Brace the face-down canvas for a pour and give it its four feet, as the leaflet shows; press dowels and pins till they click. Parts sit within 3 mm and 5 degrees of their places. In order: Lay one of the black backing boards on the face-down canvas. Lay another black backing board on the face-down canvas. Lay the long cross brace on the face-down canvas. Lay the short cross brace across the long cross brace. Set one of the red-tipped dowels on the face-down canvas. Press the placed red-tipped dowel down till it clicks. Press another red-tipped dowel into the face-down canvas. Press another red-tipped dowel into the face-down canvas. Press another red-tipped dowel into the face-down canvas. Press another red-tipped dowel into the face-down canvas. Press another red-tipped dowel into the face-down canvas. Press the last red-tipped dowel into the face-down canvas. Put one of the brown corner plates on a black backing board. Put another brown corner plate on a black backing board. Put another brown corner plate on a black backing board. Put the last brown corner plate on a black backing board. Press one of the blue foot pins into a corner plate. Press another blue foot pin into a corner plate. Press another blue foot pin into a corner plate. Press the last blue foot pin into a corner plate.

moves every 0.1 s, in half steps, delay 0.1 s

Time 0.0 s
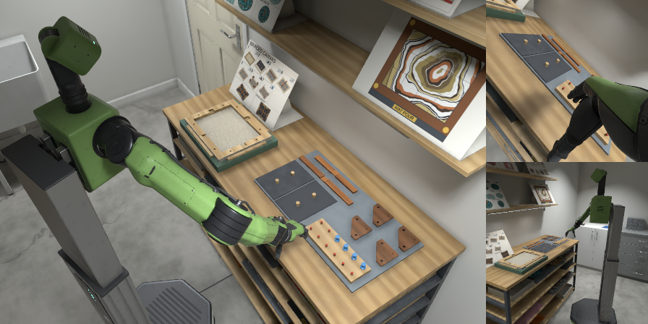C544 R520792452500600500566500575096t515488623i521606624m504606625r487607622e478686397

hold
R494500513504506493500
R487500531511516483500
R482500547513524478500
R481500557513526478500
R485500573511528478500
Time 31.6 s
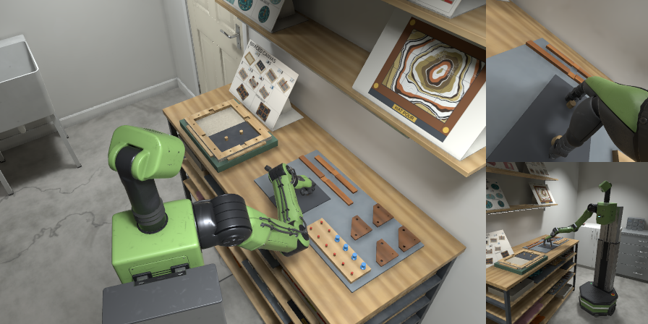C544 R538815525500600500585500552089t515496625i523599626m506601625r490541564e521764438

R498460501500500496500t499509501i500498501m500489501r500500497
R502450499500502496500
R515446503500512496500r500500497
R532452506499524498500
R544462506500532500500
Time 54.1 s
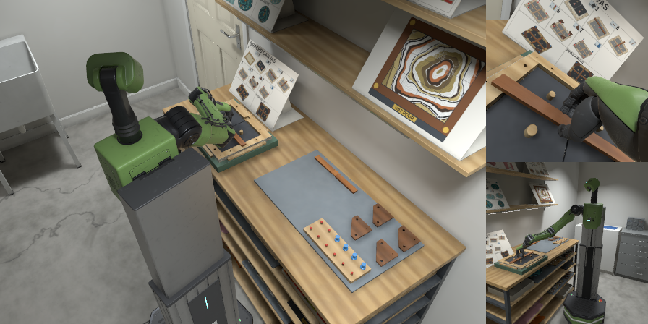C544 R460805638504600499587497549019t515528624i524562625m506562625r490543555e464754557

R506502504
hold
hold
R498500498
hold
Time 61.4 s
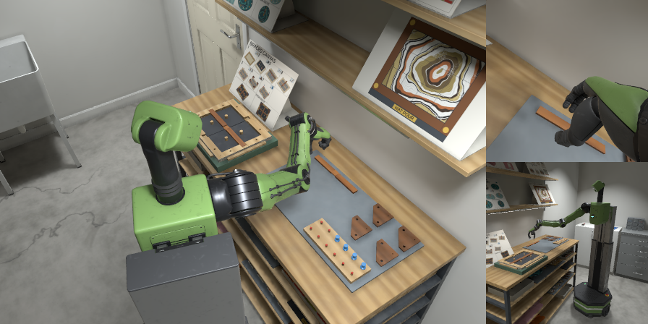C544 R562793569500600500587500549045t515516625i523577625m506577625r490541566e526747483

R506498494 B500501452
B501501455
B500501469
hold
R492500506
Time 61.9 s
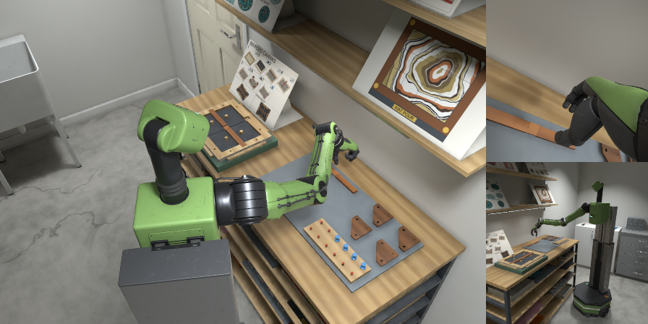C544 R585793550500600500593500536045t515516625i523577625m506577625r490541566e538747471

R496498501
hold
hold
hold
hold
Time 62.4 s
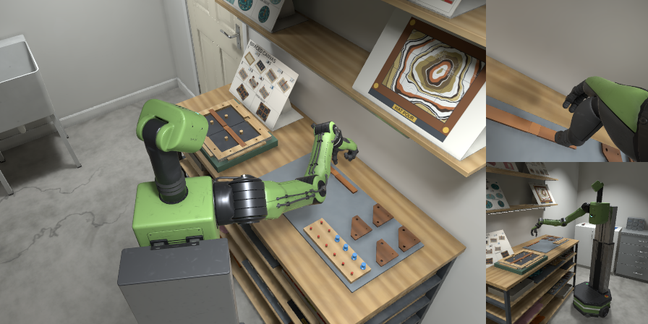C544 R584793551500600500593500536045t515516625i523577625m506577625r490541566e537747471

R497508502497488495500 B500500500
R495520503494476492500
R496544505497478495500
R502562506500488500500
R502568503502494503500
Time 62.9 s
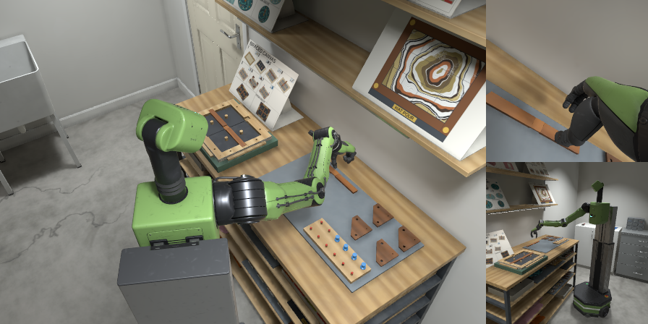C544 R584802552504600497587498549045t515516625i523577625m506577625r490541566e536749471

R501564502503498505500
R499552498
R498536497502498503500
R498526497
R499520498
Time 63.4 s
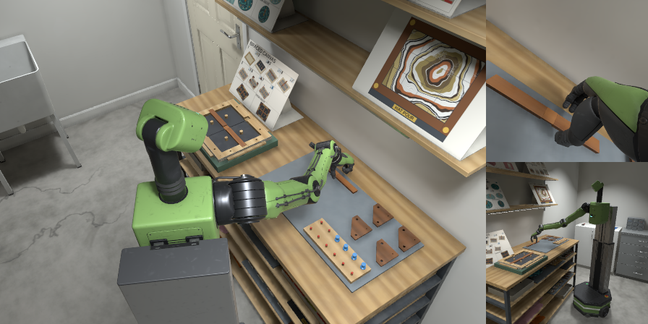C544 R584814552500600499586500551045t515516625i523577625m506577625r490541566e533749473

R500514500501500502500
R500510500
hold
hold
R499492498
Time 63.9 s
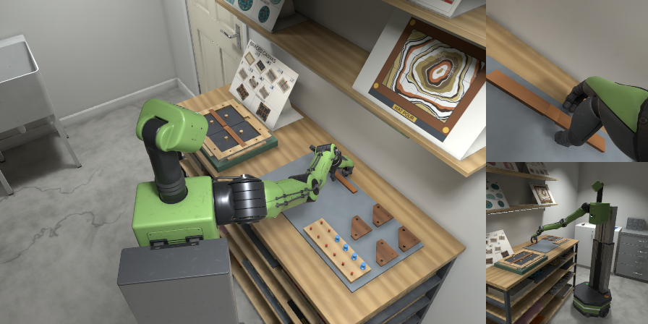C544 R584817552499600500586501551045t515516625i523577625m506577625r490541566e532748474

R498482501500500497500
R500472500499500496500
R500466500
R500456497498502497500
R501452494497502495500
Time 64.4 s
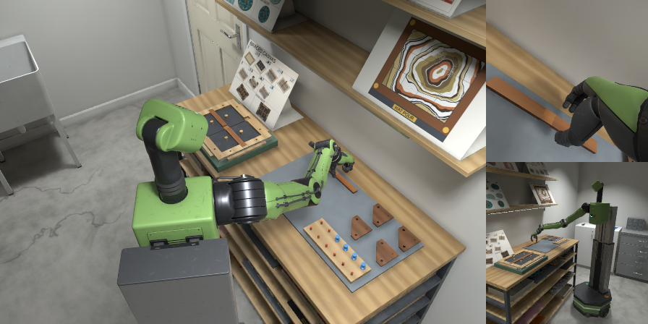C544 R584809551503600499587498550045t515516625i523577625m506577625r490541566e534750471

R503474493
R501504494
R502510499
R500504500
hold
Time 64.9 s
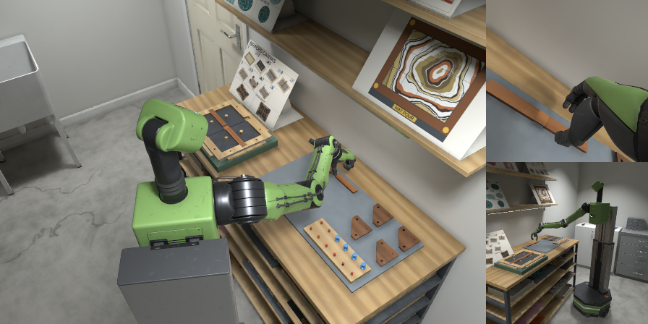C544 R584807550504600498587498550045t515516625i523577625m506577625r490541566e535750469

hold
R500512500501502502500
R500524500502500503500
R498532501
R499532498502500503500
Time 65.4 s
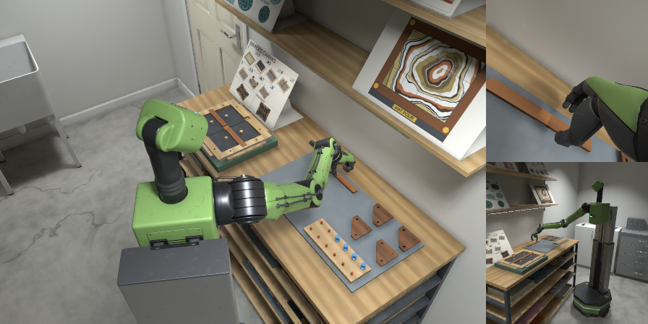C544 R584810550503600499587498550045t515516625i523577625m506577625r490541566e535750470

R500528497
R502520499501500502500
R500514500
R498510501
R500506500500500500500
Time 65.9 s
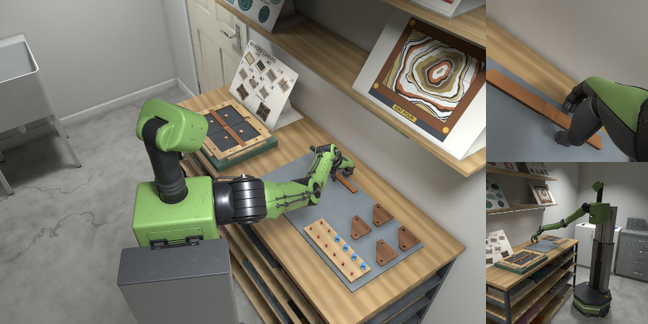C544 R584817550500600500587500550045t515516625i523577625m506577625r490541566e533750472

hold
hold
Rt500505500i501496500m500496500
Rt500506500m500495500
Ri500495500
Rt500505500i500495500m500495500
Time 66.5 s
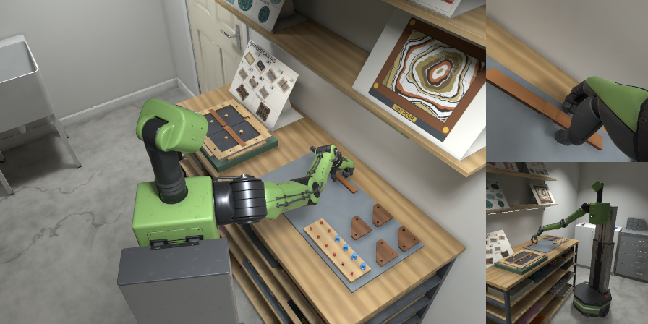C544 R584817550500600500587500550037t515521625i524573625m506573625r490541566e533750472

Rt500505500i500495500m500495500
Ri500496500
Rt500506499i500495500m500495500
Rt500506499i500496500m500495500
Rt500505500i500495500
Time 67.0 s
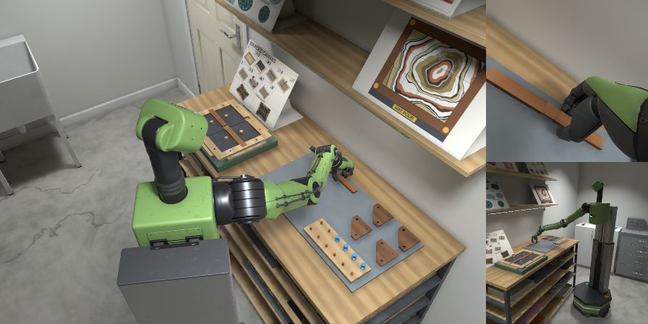C544 R584817550500600500587500550026t515526625i524567625m506567625r490541566e533750472

Rt500499500i500495500m500501500
Rt500502500i500499500m500499500
Rt501508498i499497499m500496499r500500499
Rt501515496i499495498m500493498r500500497
Rt501516495i499494498m500493497
R500498500t501516495i499492498m499492497r500500497
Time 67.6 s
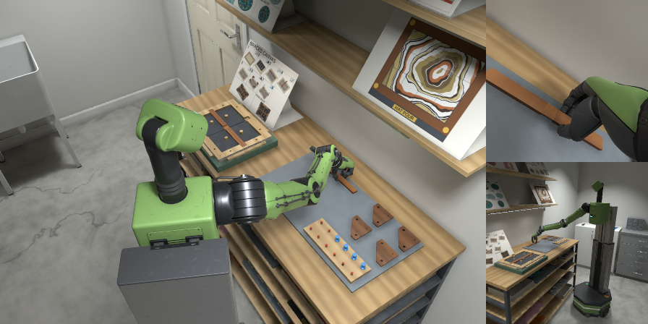C544 R584817550500600500587500550020t515529624i524564625m506564625r490541564e533750472

R500490500r500500497
R500476500499500498500m499491497
R498462501499500496500r500500497
R499452498499502496500
R506452488499512498500m500492497r500501497
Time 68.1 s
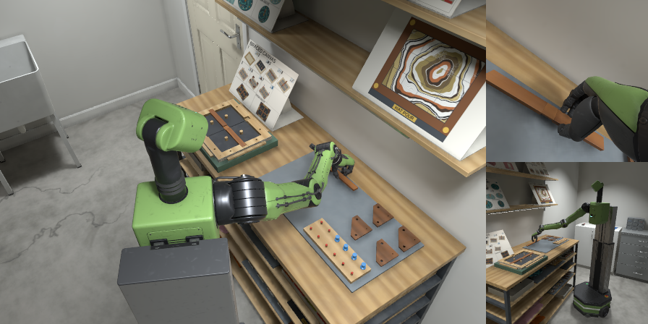C544 R584811550503600499587498549019t515530624i524564626m506564625r490541559e535751469

R514458478498522501500
R520474469498528504500
R523488464499532506500r500501499
R522494465501534504500
R521494463501536504500
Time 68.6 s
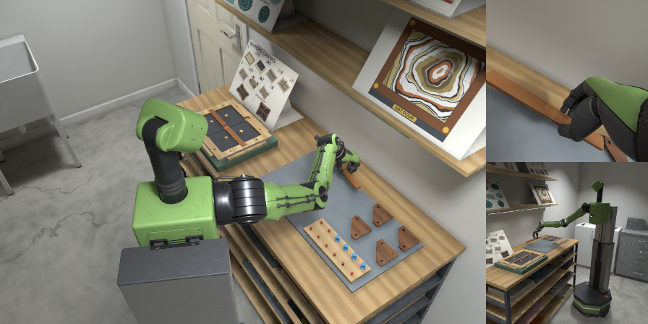C544 R588803544501600498595500531019t515529624i524563625m506564625r490542557e538750467

R518492463501536504500
R516494464500534503500
R515494465500534503500
R513494466500536503500
R510492469500536503500
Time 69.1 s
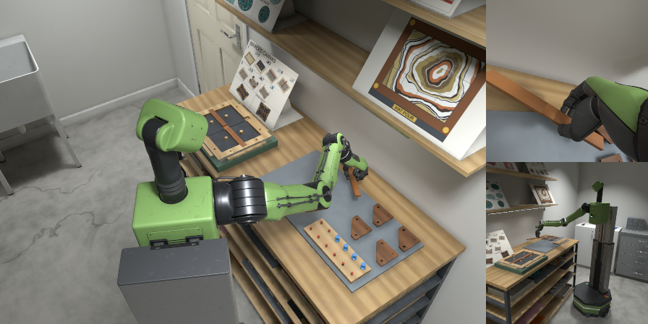C544 R593802533496600500600504494019t515529624i524563625m506564625r490542557e541748466

R507494468500534503500
R507494468498534501500
R505494469498536501500
R502494472498536501500
R500492473498536501500
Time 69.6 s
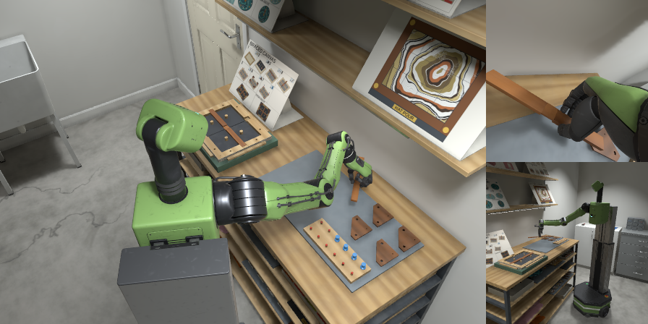C544 R595800526495600501593505464019t515529624i524563625m506564625r490542557e542746467

R500492473500534500500
R499492474499534498500
R497492475497536500500
R497490478498536501500
R493490480497534500500
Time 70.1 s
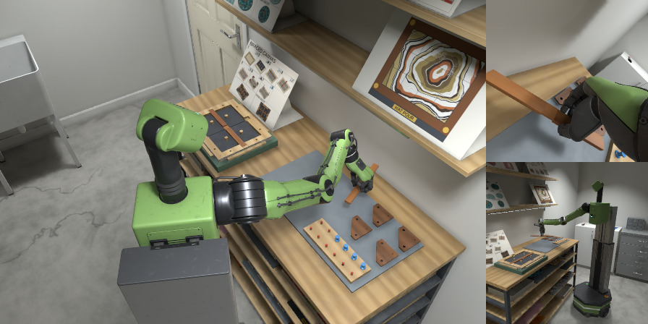C544 R595798518495600502573505432019t515529624i524563625m506564625r490542557e543742470

R492490481499534498500
R492490481499536498500
R492488481496534498500
R490488482496534498500
R488486484496536498500
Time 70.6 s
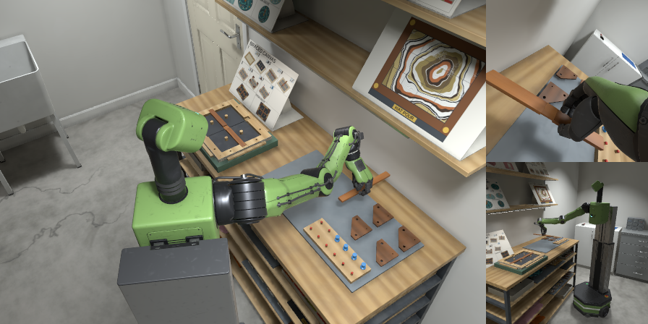C544 R593796513497600501548503412019t515529624i524563626m506564625r490542557e542738473

R488484486496536498500
R488486486495532496500
R491492491496518498500
hold
R499498498500500500500
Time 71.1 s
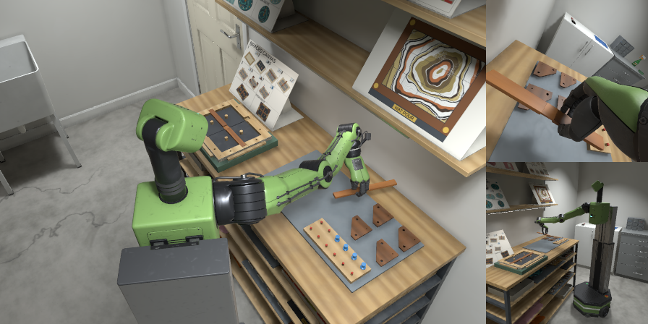C544 R591793510499600499524499403019t515529624i524563626m506564625r490542557e542735476

hold
R500500500
B501500503
B504500510
B507500517
B510500524
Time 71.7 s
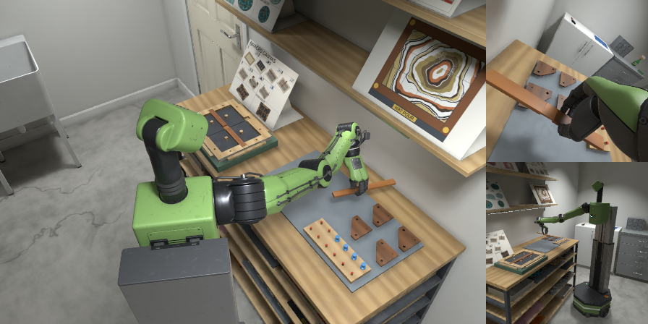C544 R589792514499600499526500403019t515529624i524563626m506564625r490542557e540735481

B513500531
R497500502 B515501537
B517501543
B520501548
R498498501 B522501553
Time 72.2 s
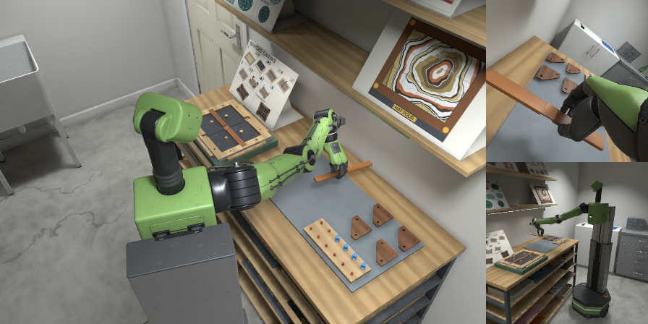C544 R573793537499600499537499407019t515529624i524563626m506564625r490542557e529735497

B524501559
B526502564
B528502568
R496498499 B530502571
B531502574
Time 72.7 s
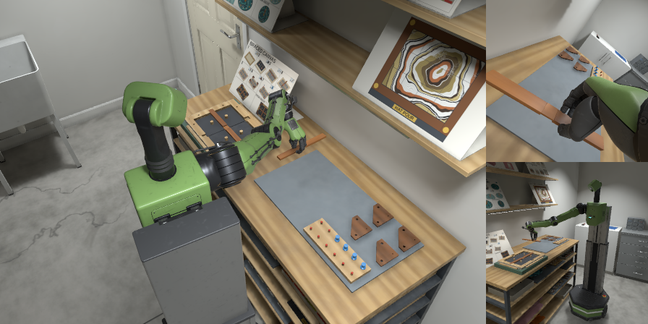C544 R535793576499600499558500418019t515529624i524563626m506564625r490542557e502735527

B532502577
B533503580
B533503582
R496498500 B534503582
B534503581
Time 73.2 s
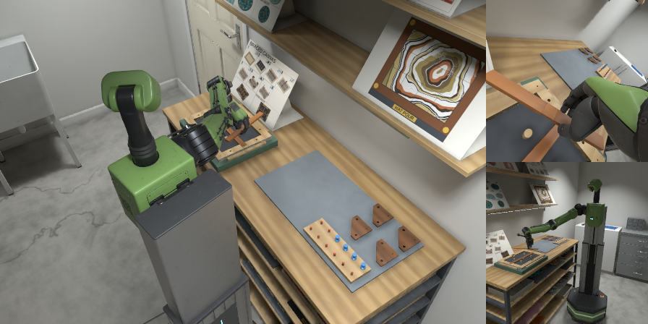C544 R474793611500600499579499439019t515529624i524563626m506564625r490542557e458735554

B534503582
B533503581
B533503580
B532503578
B531503575
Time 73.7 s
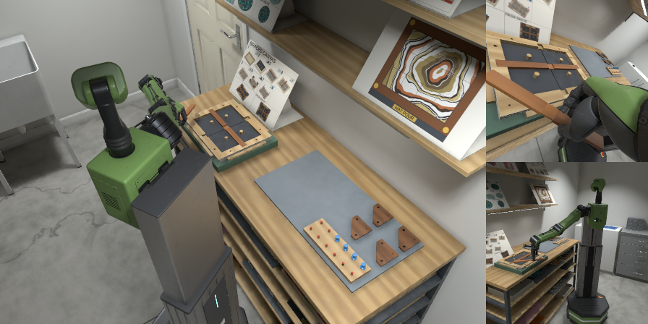C544 R402793627500600499594499467019t515529624i524563626m506564625r490542557e405735568

B530503572
B528502568
B527502564
R503500500 B525502561
B523502557
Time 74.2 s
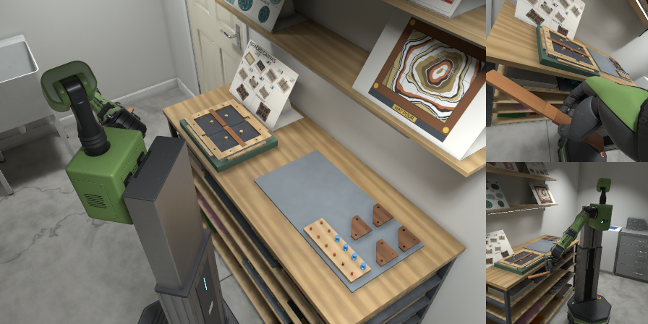C544 R333793621501600499600499497019t515529624i524563626m506564625r490542557e349735564

B520502550
B518502544
B516502539
R503498500 B514501533
R501498502 B511501526
